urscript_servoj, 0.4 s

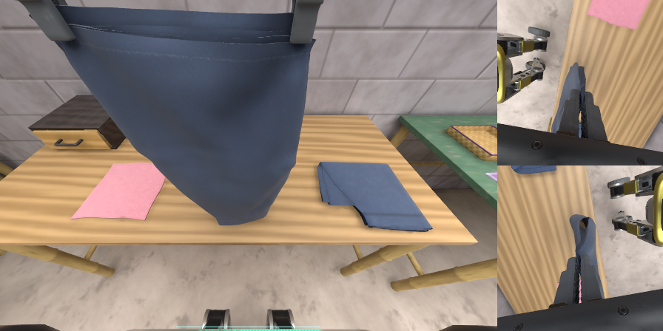R joints 140 22 -92 92 -45 103 -16, 330 -52 1305, 5 0 -100, -100 -1 -5, 5. L joints 143 44 -97 101 -48 110 -27, 330 184 1308, 5 0 -100, 100 1 5, 5. Torso joints 463. Base. Head 0 48. Camera 119 0 1335, 67 0 -74, 0 -100 0
servoj([2.4350, 0.3853, -1.6141, 1.6039, -0.7926, 1.7915, -0.2845]) # right
rq_move(244) # right
servoj([2.4994, 0.7647, -1.6867, 1.7634, -0.8387, 1.9178, -0.4707]) # left
rq_move(243) # left
set_torso([0.463])
set_base([0.000, 0.000, 0.0000])
set_head([0.0011, 0.8390])

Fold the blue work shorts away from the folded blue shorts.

servoj([2.4359, 0.3852, -1.6134, 1.6035, -0.7921, 1.7926, -0.2844]) # right
rq_move(240) # right
rq_move(239) # left
set_base([0.000, 0.000, -0.0003])
